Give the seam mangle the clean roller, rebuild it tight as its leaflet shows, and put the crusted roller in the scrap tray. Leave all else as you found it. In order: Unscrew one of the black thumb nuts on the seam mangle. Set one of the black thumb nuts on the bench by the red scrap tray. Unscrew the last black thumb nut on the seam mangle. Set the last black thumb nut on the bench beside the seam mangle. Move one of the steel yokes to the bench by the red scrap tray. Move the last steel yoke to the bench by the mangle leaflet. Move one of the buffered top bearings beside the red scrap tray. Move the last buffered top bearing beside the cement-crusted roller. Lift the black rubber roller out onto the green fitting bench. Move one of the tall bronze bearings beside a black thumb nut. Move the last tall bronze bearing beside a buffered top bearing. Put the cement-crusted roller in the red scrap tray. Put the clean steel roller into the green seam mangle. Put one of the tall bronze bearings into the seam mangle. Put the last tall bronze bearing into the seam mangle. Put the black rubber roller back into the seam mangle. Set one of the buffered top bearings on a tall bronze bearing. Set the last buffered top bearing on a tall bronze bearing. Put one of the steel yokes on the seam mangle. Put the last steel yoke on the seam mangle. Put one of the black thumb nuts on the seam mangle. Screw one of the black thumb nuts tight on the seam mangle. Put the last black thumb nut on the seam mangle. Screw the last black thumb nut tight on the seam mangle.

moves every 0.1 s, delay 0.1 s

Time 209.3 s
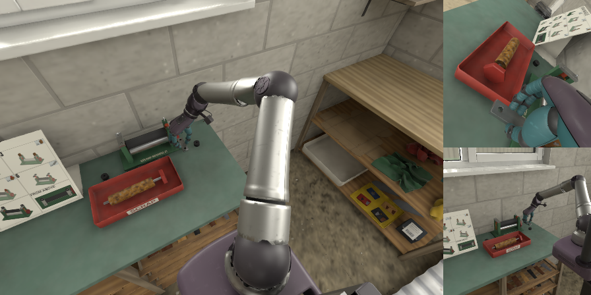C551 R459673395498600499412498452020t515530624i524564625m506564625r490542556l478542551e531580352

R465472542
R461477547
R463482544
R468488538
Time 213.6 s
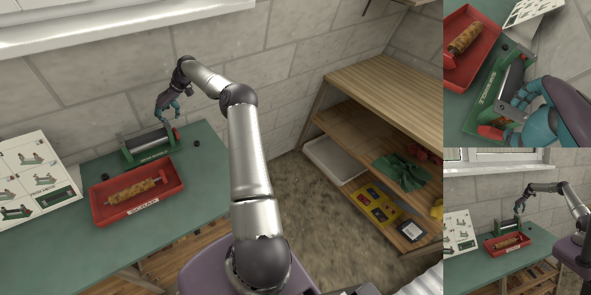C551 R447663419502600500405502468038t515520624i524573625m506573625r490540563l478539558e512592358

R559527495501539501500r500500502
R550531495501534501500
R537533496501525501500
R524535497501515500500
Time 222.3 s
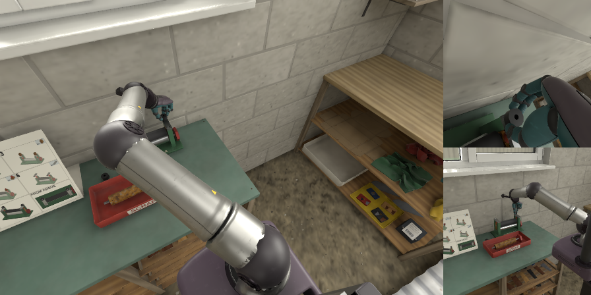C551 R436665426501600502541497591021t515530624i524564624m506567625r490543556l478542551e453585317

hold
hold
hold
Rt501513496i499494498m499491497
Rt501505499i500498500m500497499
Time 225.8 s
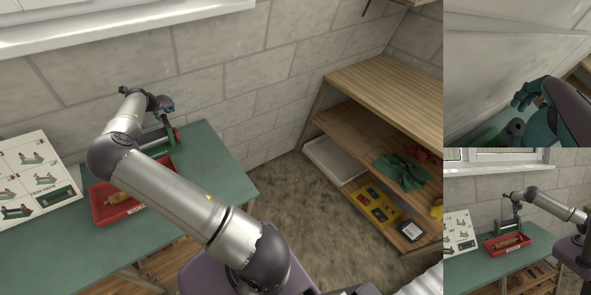C551 R435665431491598517549489586042t510514624i523571625m506571625r490540566l479539559e448591314

R525499508t504511499
R527499493t500511499
R525499482t494510499
R516500474t491504500
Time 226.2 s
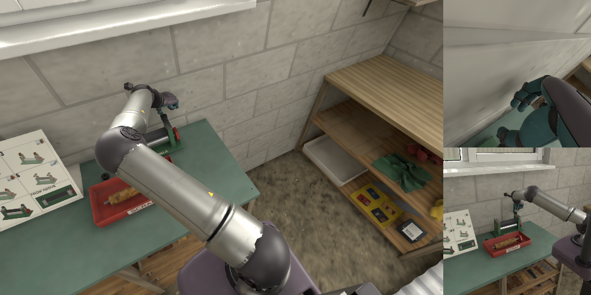C551 R440665434490598518550489586033t527523624i523571625m506571625r490540566l479539559e451590317

R502502472t488496501
R487503480t489491502
R477502492t492488502
R477501506t496487502
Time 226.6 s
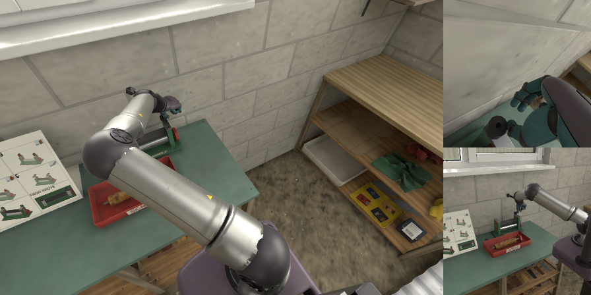C551 R442665427490598518550489586023t514533623i523571625m506571625r490540566l479539559e448586311

R480500517t502488501
R491501524t508493501
R504500526t511500501
R517500518t509506501
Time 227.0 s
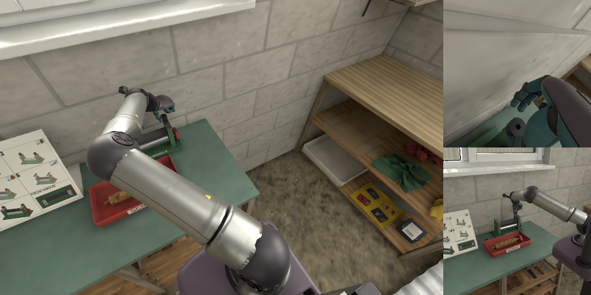C551 R435665431491598517549489586043t507513624i523571625m506571625r490540566l479539559e448591315

R526499507t506510500
R527499493t501512499
R525499482t495513499
R517499476t491512499
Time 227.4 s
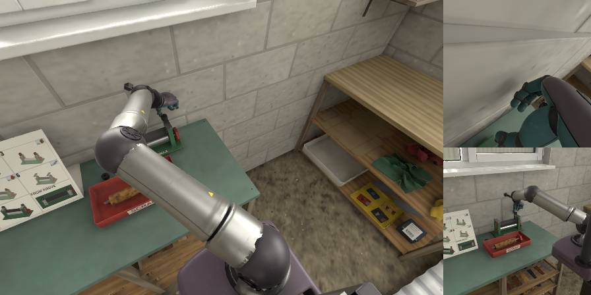C551 R439665434490598518550489586041t528515625i523571625m506571625r490540566l479539559e451590317

R509499474500500499500t485509499
R499499480t480505500
R491501489t477500501
R488501503t475497501
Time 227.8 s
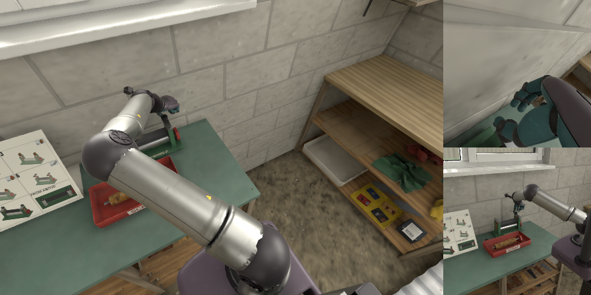C551 R440665427490598519550489586027t536530622i523571625m506571625r490540566l479539559e449587310

R491501516t478500499
R498502524t479504497
R507502526t484506497
R519501519t490510497
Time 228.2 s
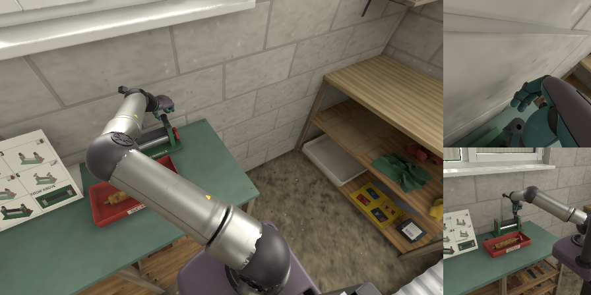C551 R434665431490598518550489586039t511518624i523571625m506571625r490540566l479539559e448591314

R530502509t494514498
R533502495t494517497
R533501484t490519497
R526501475t484517496
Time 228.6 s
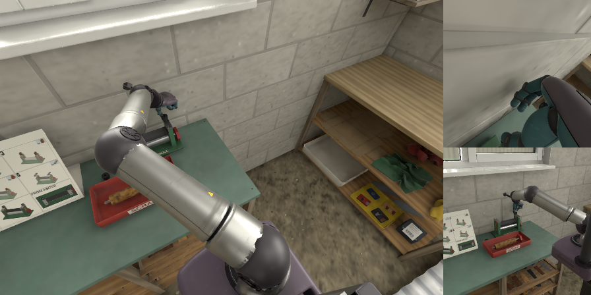C551 R439665434489598518550489586039t519517625i523571625m506571625r490540566l479539559e451590317

R521500471499499498500t478514496
R510502476494499496500t475505498
R487501487490498495500t490492501
R478501498486499492500t507489503
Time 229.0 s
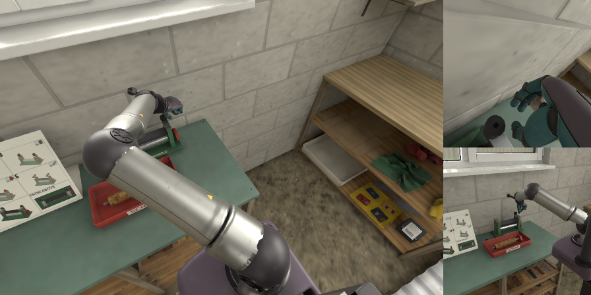C551 R443665427491598517550490586021t505536621i523571625m506571625r490540566l479539559e449585311

R477501502485497491500t511489503
R485499501489481493500
R494498500494461496500t505496501
R500499499498446499500
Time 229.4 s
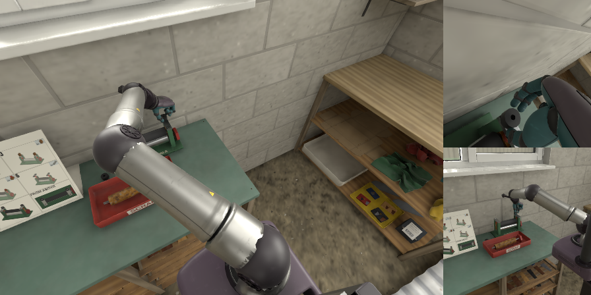C551 R437666426500600502544499590032t513524624i523571625m506571625r490540566l479539559e452588317

R502499499500440500500
R501499499501440501500
R500497499501442501500
R500497499501443501500
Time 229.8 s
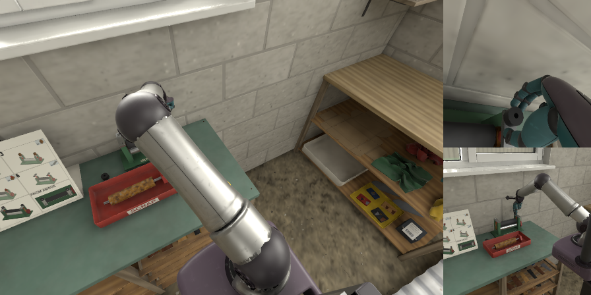C551 R436667426501600498482502598034t516523624i523571625m506571625r490540566l479539559e468572326

R500497499501443502500t499500500
R501496500501441502500e579523551
R502495501501439503500e563538547
R502495501501443503500t499500500
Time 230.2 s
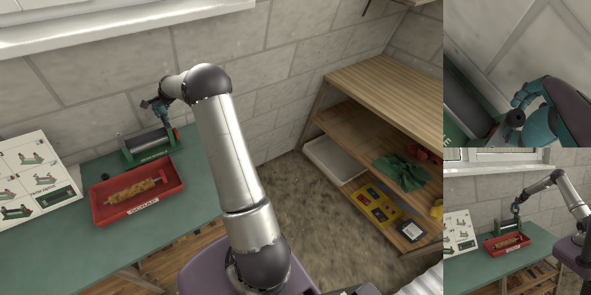C551 R435667425503600499425503566033t516523624i523571625m506571625r490540566l479539559e496571343

R503497501500460503500
hold
hold
R500499498
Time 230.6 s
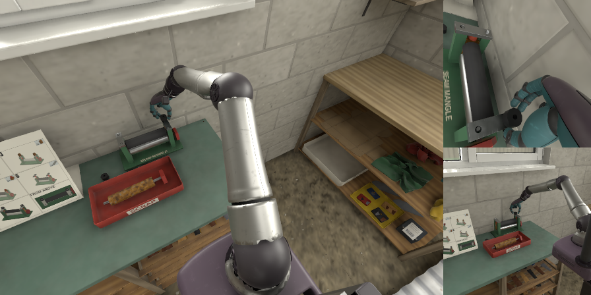C551 R436666426501600501402501521033t515523624i523571625m506571625r490540566l479539559e507582353

hold
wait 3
R500499498
hold
R500499499
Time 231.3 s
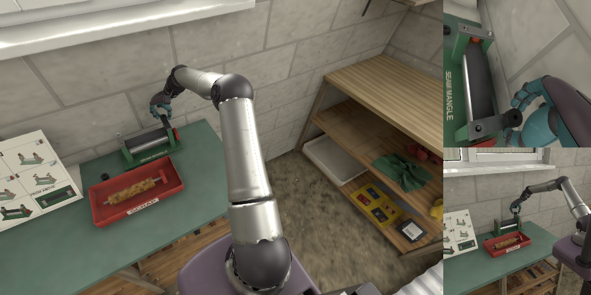C551 R436666425500600500402500520033t515523624i523571625m506571625r490540566l479539559e507583353

hold
hold
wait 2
R501500499500503500500
R500500499500521500500
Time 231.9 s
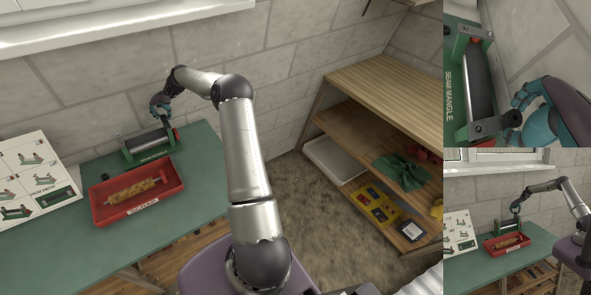C551 R435666425500600500402500520033t515523624i523571625m506571625r490540566l479539559e507583353

R500500499500541500500
R500499498500554500500
R501499498501558500500
R502499500501558500500
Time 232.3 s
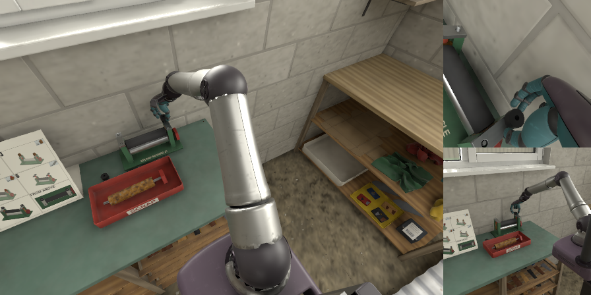C551 R435667425501600499420501560033t515523624i523571625m506571625r490540566l479539559e502574347

R502497501501557500500
R501497501501556500500t501500500
R500497500502557499500t502500500
R499496500502559499500
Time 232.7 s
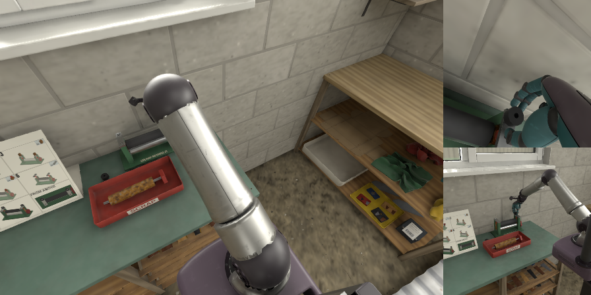C551 R436667426500600498474502596033t514523624i523571625m506571625r490540566l479539559e477569331

R498496500502561498500t502500500
R498495499504557499500
R499496497508540502500
R501497496512521506500t499500500
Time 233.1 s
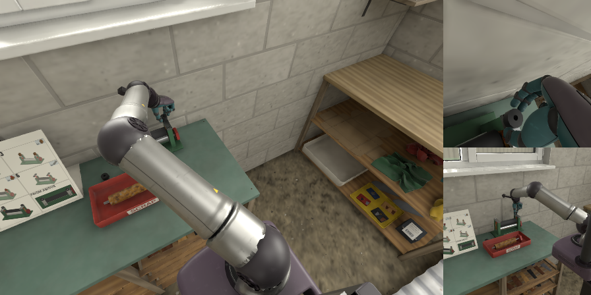C551 R436666426499600500539500592033t516523624i523571625m506571625r490540566l479539559e454585319

R503497496514507508500
R504498497514502507500
R505499501
R503501506505500502500
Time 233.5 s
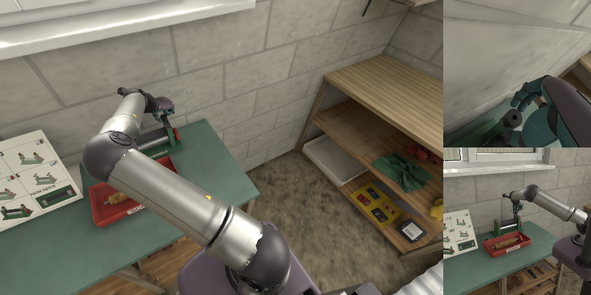C551 R436665426492598516550491586033t515523624i523571625m506571625r490540566l479539559e448588311

R499501515
R496501521
R500500525
R509500524t502505500
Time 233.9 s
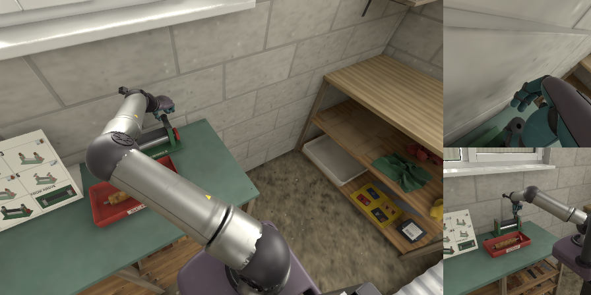C551 R435666431491598518550489586038t514518625i523571625m506571625r490540566l479539559e448590313

R520499515t501507499
R526499503t500508499
R526499489t497508499
R521500478t492504499
